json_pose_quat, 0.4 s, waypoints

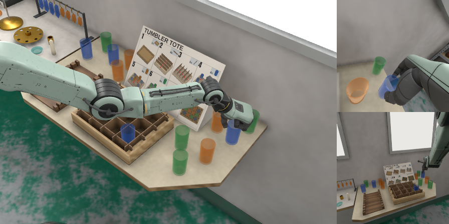R 750 -427 124, 14 11 -98, 65 -76 1, 31, tips 19 21 149, 19 90 150, 8 53 78, -13 49 70. Base. Camera -168 -810 1160, 55 43 -72, 64 -77 3
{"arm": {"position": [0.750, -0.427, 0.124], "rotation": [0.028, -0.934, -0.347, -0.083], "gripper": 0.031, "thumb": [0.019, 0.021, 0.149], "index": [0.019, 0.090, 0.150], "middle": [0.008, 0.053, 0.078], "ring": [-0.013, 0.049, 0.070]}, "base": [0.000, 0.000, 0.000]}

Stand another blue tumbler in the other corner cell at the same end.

{"arm": {"position": [0.737, -0.398, 0.194], "rotation": [0.029, -0.933, -0.348, -0.083], "gripper": 0.016, "thumb": [0.020, 0.035, 0.147], "index": [0.021, 0.076, 0.148], "middle": [0.008, 0.054, 0.076], "ring": [-0.013, 0.052, 0.068]}}
